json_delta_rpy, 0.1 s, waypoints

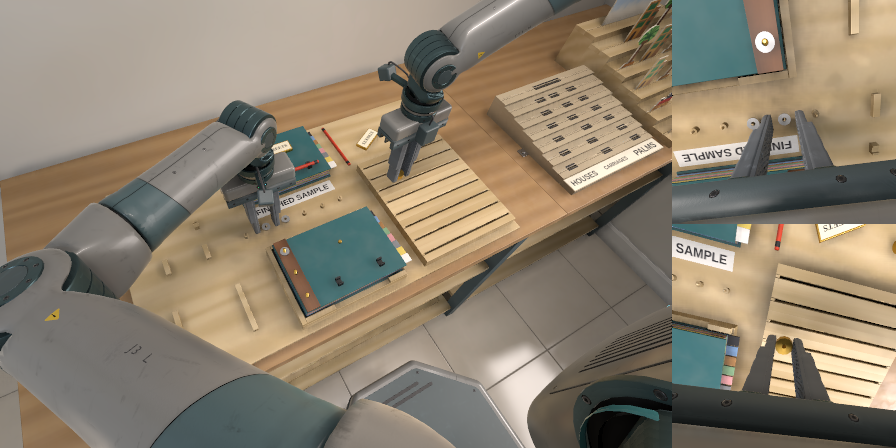R 560 -83 99, 0 0 -100, 8 -100 0, 23. L 607 208 35, 0 0 -100, 1 100 0, 32. Base. Camera 190 310 695, 45 -30 -84, -47 -88 6

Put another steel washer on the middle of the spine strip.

{"right": {"position": {"x": -0.6, "y": 0.3, "z": 0.7}, "rotation": {"roll": -0.3, "pitch": 0.1, "yaw": -0.4}, "grip": 0.00}, "left": {"position": {"x": 0.1, "y": 0.1, "z": -7.1}, "rotation": {"roll": 0.2, "pitch": -0.3, "yaw": -0.1}}, "base": {"forward": 0.5, "left": 0.0, "turn_left": 0.0}}
